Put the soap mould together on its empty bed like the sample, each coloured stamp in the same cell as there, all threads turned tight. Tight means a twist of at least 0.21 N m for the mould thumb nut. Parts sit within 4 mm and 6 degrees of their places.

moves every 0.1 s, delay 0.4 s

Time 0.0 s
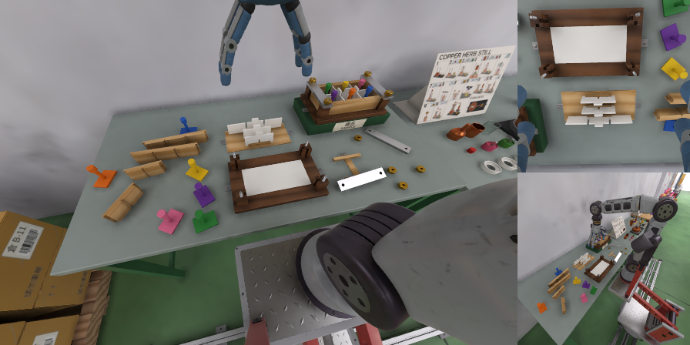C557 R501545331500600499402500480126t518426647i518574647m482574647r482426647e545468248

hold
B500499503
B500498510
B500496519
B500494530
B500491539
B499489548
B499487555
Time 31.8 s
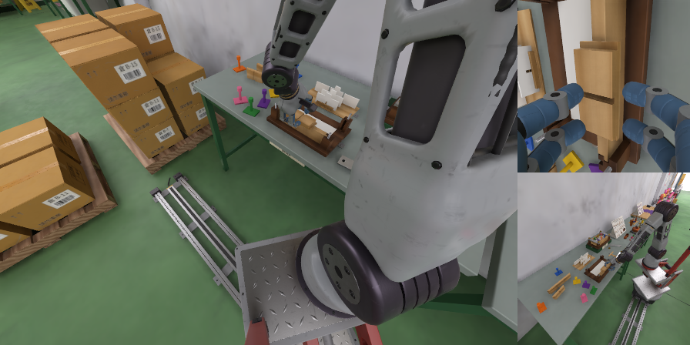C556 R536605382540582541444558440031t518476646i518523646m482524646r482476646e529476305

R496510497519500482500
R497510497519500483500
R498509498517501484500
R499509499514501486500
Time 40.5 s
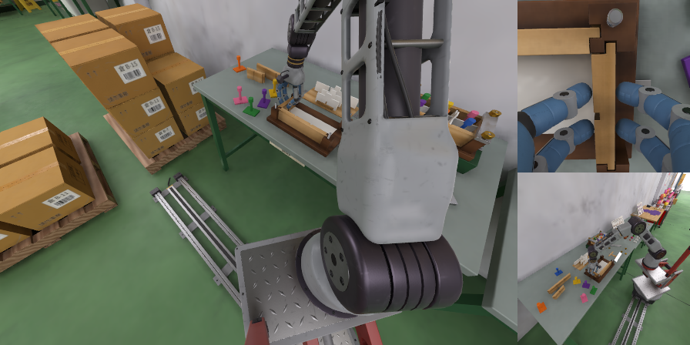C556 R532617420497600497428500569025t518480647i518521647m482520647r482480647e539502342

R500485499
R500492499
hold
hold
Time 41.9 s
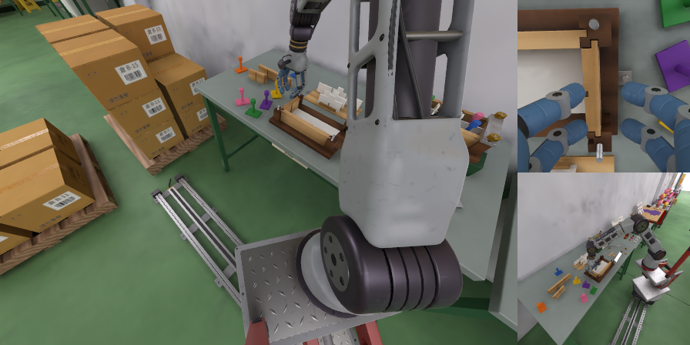C556 R530604418497600497428500569030t518477647i518523647m482523647r482477647e539497335

B552535500
B555537500
B557538500
B557538500
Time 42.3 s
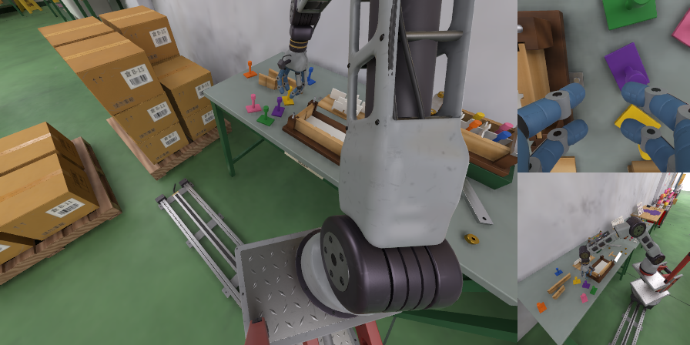C556 R533601417497600498428500570030t518477647i518523647m482523647r482477647e542494333

B556538500
B554536500
B552534500
B547532500
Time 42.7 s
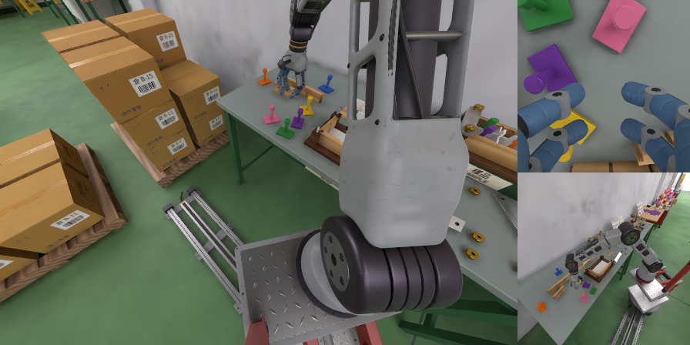C556 R524601422498600497427500569030t518477647i518523647m482523647r482477647e535495337

B542529500
B536524500
B530519500
B522515500
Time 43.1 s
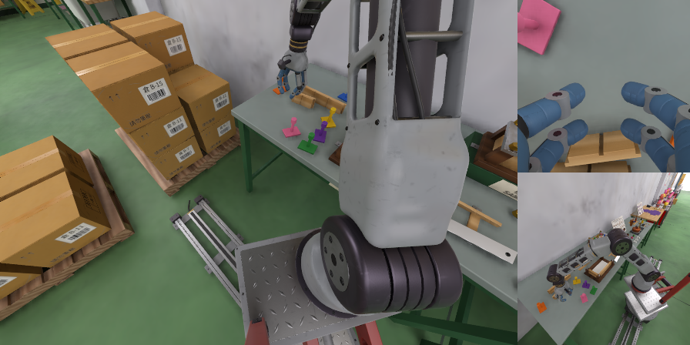C556 R530603420498600497428500569030t518477647i518523647m482523647r482477647e540496336

B514510500
B507504500
hold
hold
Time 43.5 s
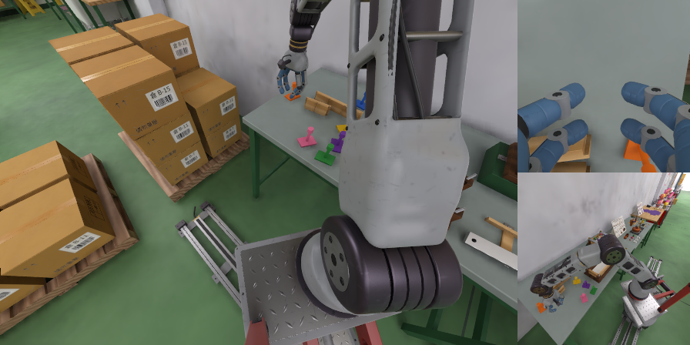C556 R528599424498600497427500569030t518477647i518523647m482523647r482477647e535492342

hold
hold
R503498500500503500500t500499500i500501500m500501500r500499500
R507495500500507500500t500496500i500504500m500504500r500496500
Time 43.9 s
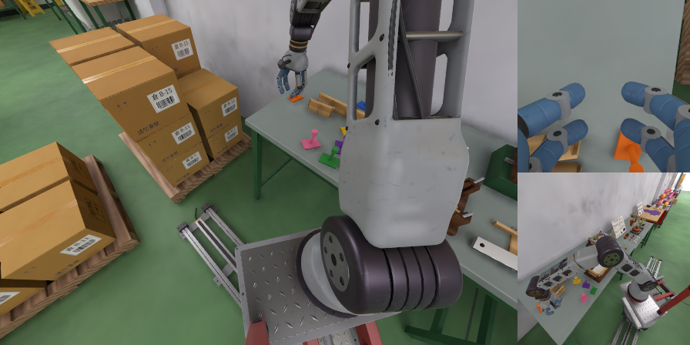C557 R532604418498600497428500569030t518477647i518523647m482523647r482477647e539497336

R514495501500515500500
R521497502500523499500
R530500502500532499500
R536502502501539499500
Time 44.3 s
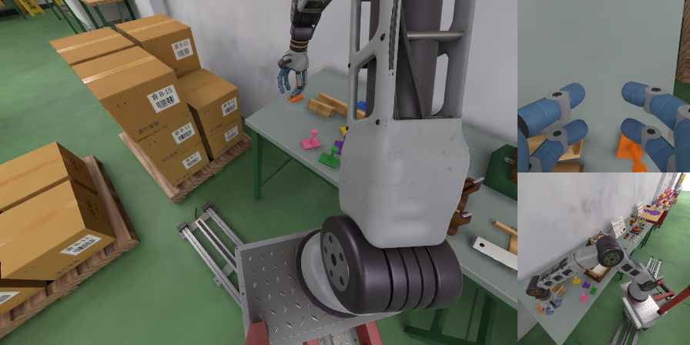C557 R533603418497600498432500573032t518476647i518524647m482524647r482476647e540497335

R540505502500544499500
R541507502500545499500
R540511503500544499500
R537514502500541499500
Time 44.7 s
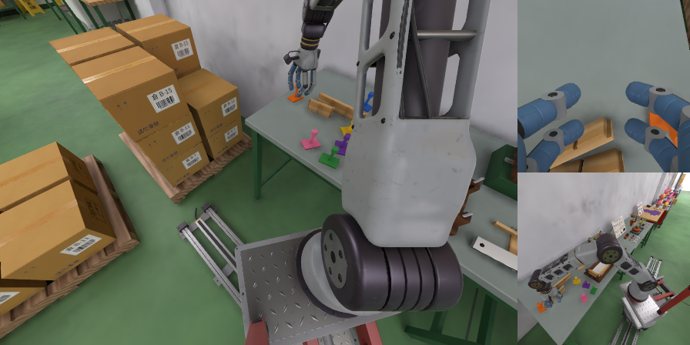C557 R546603419498600499471500596038t518473647i518527647m482527647r482473647e545497335

R531517502500534499500
R523516502500525499500
R513515501499515499500
R506512500500507500500
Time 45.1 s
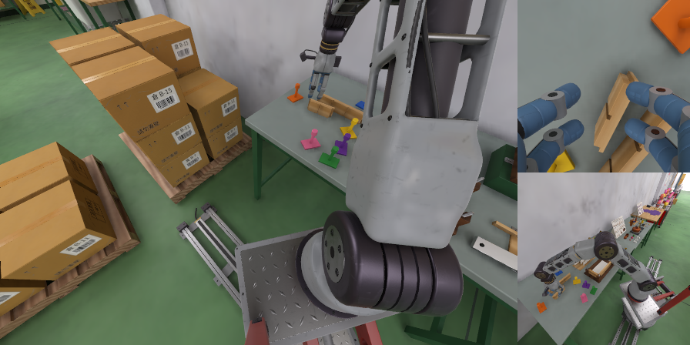C557 R561607420499600500529501596038t518473647i518527647m482527647r482473647e551499336

R502507500
hold
hold
R499508500t500502500i500498500m500498500r500502500
